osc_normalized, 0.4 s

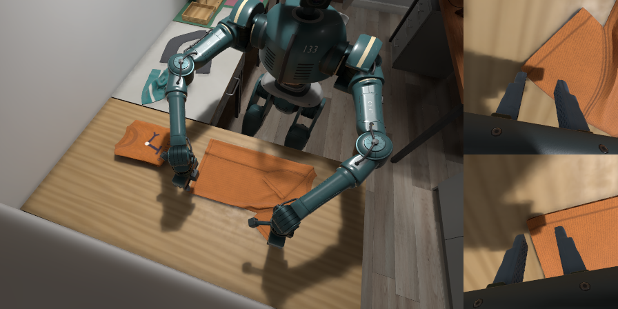R 596 -130 843, 1 1 -100, -98 -21 -1, 35. L 596 233 839, -2 1 -100, -98 -22 1, 36. Base. Camera 816 183 1673, -43 -25 -87, -52 86 1

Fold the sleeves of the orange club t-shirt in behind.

[-0.014, 0.021, -0.083, -0.013, 0.005, 0.001, 0.36, -0.007, 0.000, -0.079, 0.000, 0.000, 0.000, 0.35, 0.000, 0.000, 0.000]
